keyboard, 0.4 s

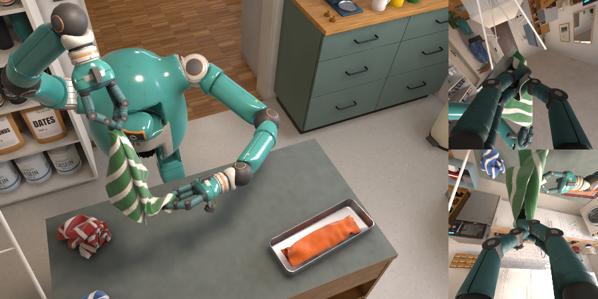R -256 640 630, 28 83 -47, 80 7 60, 0, tips 0 3 142, 12 -1 145, -12 9 146. L -156 924 601, -85 -10 -52, 51 -39 -76, 0, tips 0 4 145, 12 -3 148, -12 0 146. Base. Camera 2101, -1 76 66, 100 1 0

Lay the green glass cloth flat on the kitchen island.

R> a15 f15 s5 i1 q6 j1 L> d13 r28 w12 i12 e8 l2
